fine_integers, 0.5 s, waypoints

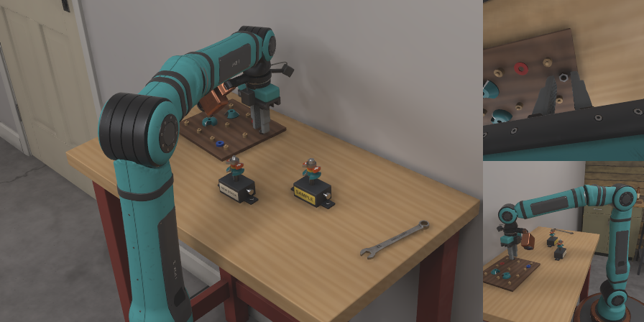R 559 308 32, 0 0 -100, 5 -100 0, 23. Camera -361 -1001 957, 46 71 -54, 81 -59 -8
55919,30823,3217,31378,783,-62,2294

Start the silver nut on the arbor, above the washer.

55885,30811,2315,31379,784,-69,2294
